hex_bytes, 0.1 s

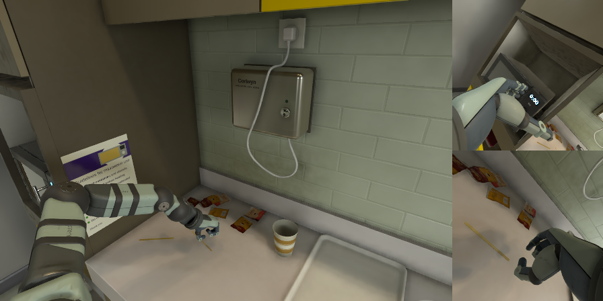R -88 642 675, -1 100 2, 82 -1 57, 10, tips 14 23 91, 15 55 92, 5 36 62, -9 34 56. L -719 360 501, 91 1 42, 42 -4 -91, 81, tips 13 10 103, 18 -89 104, 3 -89 105, -11 -90 102. Camera 707, -2 43 90, 100 4 0

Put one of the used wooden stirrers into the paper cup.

800800800800800800DF1800800800800800800800800800800800800800800800800800800000800800800800800800800800800800800800
